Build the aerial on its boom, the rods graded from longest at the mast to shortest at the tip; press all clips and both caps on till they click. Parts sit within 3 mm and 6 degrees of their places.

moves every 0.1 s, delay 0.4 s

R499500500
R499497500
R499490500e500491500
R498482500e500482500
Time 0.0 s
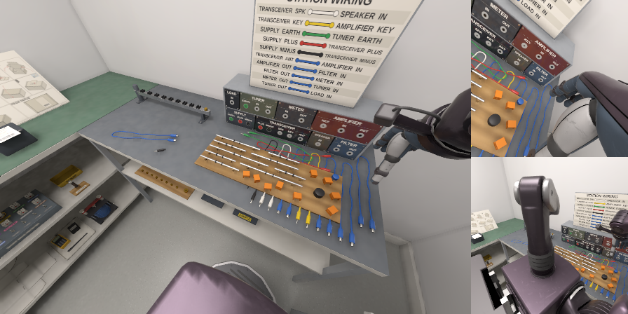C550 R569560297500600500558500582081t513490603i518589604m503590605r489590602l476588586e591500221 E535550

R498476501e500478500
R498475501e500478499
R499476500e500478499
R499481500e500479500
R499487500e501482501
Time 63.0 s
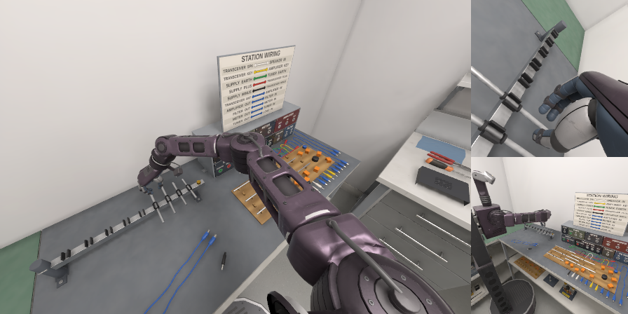C542 R427620340492598516413501450018t512524605i520555606m506554606r492534555l482534549e511564325 E472542

R546500514501529500500
R543500511501527500500
R538499509501525500500
R532499506501521499500
R527499504500518499500
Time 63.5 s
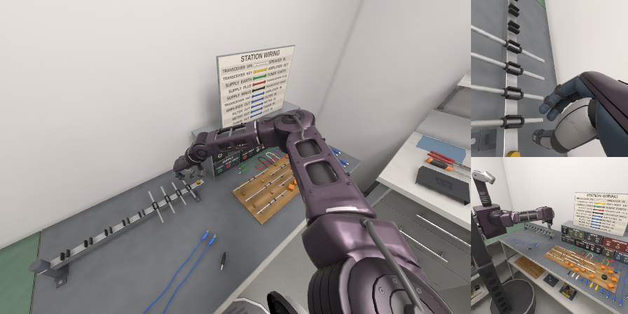C542 R454619352501598520400500506019t512524605i520555606m506555606r492534555l482534549e537552329 E472542

R521499502500514500500
R517500501500511499500
R511500501501507499500
hold
R500499499500501500500
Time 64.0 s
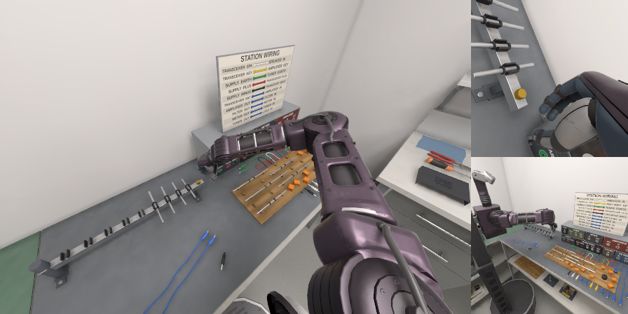C542 R474619357510598519411500547019t512524605i520555606m506555606r492534555l482534549e553553326 E472542

hold
hold
R499500499 B498499496
B493495483
B486490466
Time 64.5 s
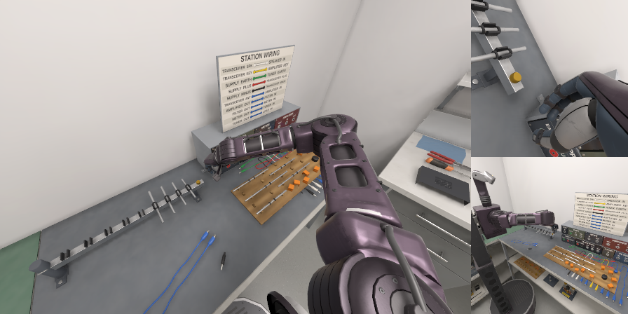C542 R480619358512598518417500556019t512524605i520555606m506555606r492534555l482534549e556554325 E472542

B479485451
B475482442
B473480436
B474481438
B477484447
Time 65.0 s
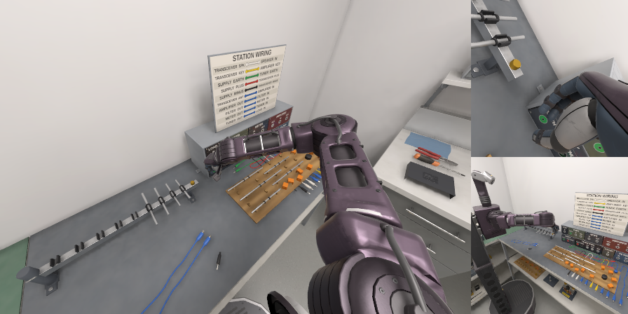C542 R480619357513598518418500557019t512524605i520555606m506555606r492534555l482534549e558553324 E472542

B483488459
B490493476
hold
hold
hold
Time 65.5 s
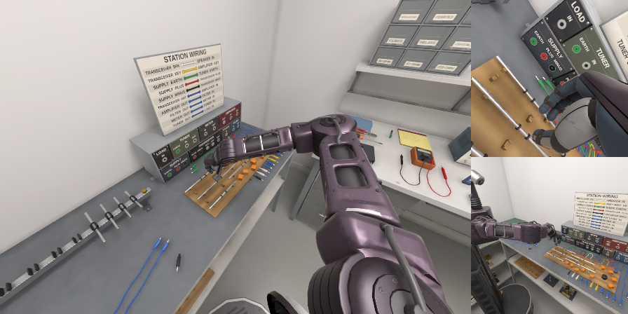C542 R479619358512598518417499556019t512524605i520555606m506555606r492534555l482534549e555554325 E472542

hold
hold
hold
hold
hold
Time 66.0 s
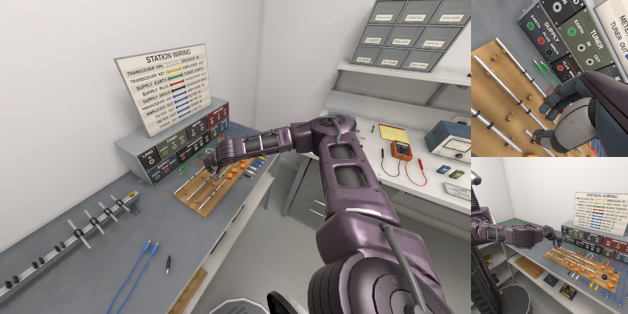C542 R479619358512598518417500556019t512524605i520555606m506555606r492534555l482534549e556554325 E472542

R499511499
R499522499
R499530499
R499532500
R499530499
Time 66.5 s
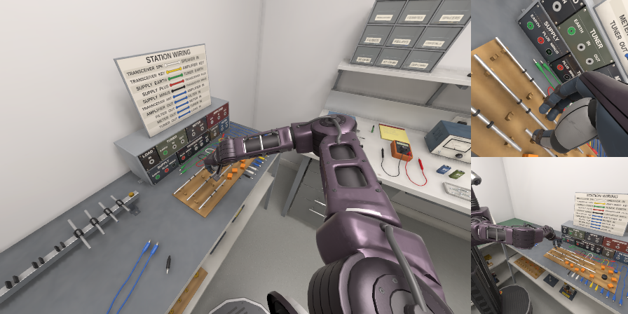C542 R479619358512598518418500557019t512524605i520555606m506555606r492534555l482534549e556554325 E472542

R499524498
R499513498
R500504499
hold
hold
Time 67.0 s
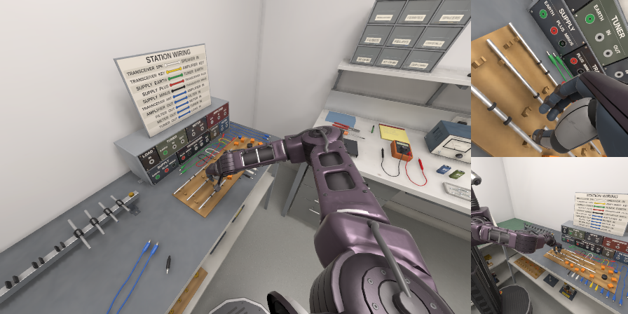C542 R479634358512598518418500557019t512524605i520555606m506555606r492534555l482534549e553562326 E472542

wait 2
R500506499
R500512499
R499514499e497505500
R499513498500499500500
R499511498
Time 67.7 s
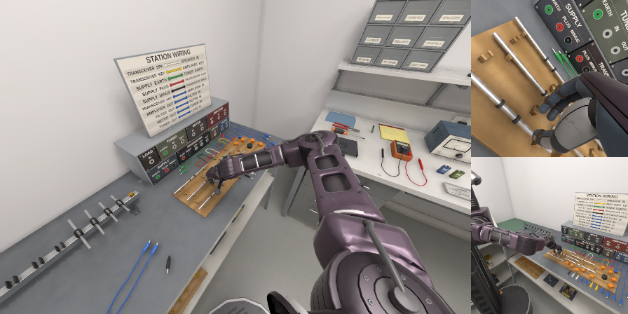C542 R479638358512598518417500556019t512524605i520555606m506555606r492534555l482534549e552565326 E472542

R500509499t500506500i500493500m500494500l501499501
R500505499
R500503499t500506500i500492500m500494500
Rt500505500i500492500m500494500
R499500499t500505500i500493499m500494500
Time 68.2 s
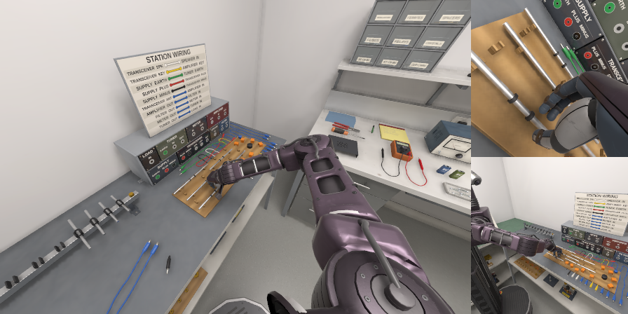C542 R479645358512598518417500556019t512524605i520555606m506555606r492534555l482534549e551568326 E472542

Rt500503499i499496499m499498499
Rt501508497i498496498m499497498r500500498l500500498
Rt501510496i498496498m499497497
Rt501509497r500500497l500500498
R500498499t501508497l500500498
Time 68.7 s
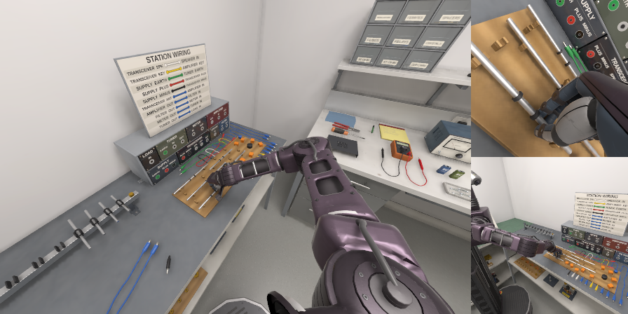C542 R479646358512598518417500556005t512529605i521546607m506547607r492534556l483533550e550569325 E472542

R500489499r500500498
R499478499t501507498r500500498l501500498
R495466499500498500500
R489458499500495500500r500500498l500501498
R475457498500486499500e489468505
